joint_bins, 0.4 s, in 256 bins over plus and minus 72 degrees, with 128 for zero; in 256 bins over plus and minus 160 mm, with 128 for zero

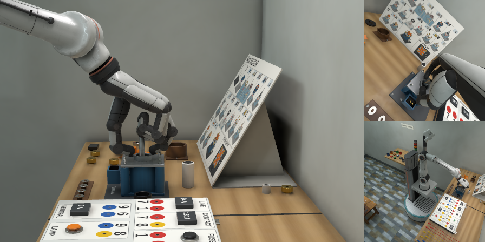R joints -13 -10 120 -3 39 -21, 547 147 83, 0 0 -100, 95 32 0, 16, tips 25 40 155, 26 91 157, 9 64 89, -15 61 79, -31 60 72. Torso joints 303. Base. Camera 672 -1045 390, -4 98 -19, 100 4 0

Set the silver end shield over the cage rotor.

129 128 128 129 128 126 37 126 111 134 126 143 134 128 128 128 128 128 128 128 128 128 128 128 128 128
